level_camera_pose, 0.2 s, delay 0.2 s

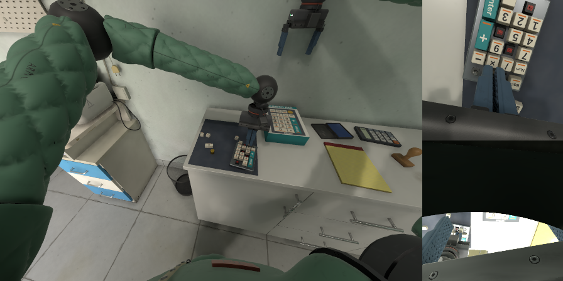R 326 140 637, 0 100 0, 99 0 11, 110. L 156 411 406, -7 98 -20, -95 0 31, 3. Camera 466, 0 70 71, 100 0 0
R581535409500600500599500511110 L539603351493598480405500531003

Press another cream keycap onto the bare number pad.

L539607351493598480405500531007
